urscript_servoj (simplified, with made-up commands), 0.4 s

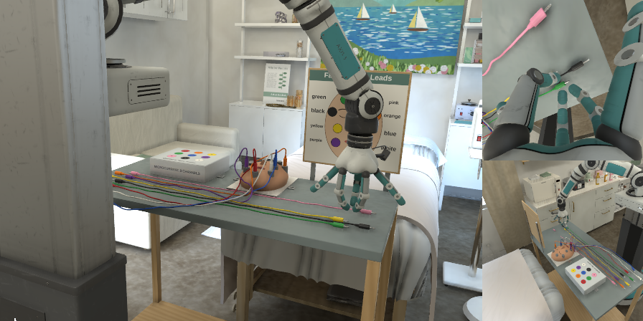R joints 49 63 81 1 36 128, 451 -455 59, 0 1 -100, -100 -3 0, 22, tips 0 -19 147, 112 -37 129, 11 16 147, -11 15 146, -109 -35 133. Torso joints 877. Base. Camera -589 -612 430, 88 40 -25, 41 -91 3
servoj([0.8637, 1.1071, 1.4096, 0.0124, 0.6345, 2.2408])
rq_move(219)
set_thumb([0.000, -0.019, 0.147])
set_index([0.112, -0.037, 0.129])
set_middle([0.011, 0.016, 0.147])
set_ring([-0.011, 0.015, 0.146])
set_little([-0.109, -0.035, 0.133])
set_torso([0.877])
set_base([0.000, 0.000, 0.0000])

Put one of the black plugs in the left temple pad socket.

servoj([0.8796, 1.1290, 1.3922, 0.0068, 0.6200, 2.2555])
set_thumb([0.000, -0.020, 0.146])
set_middle([0.012, 0.016, 0.146])
set_ring([-0.011, 0.016, 0.147])
set_little([-0.113, -0.037, 0.129])
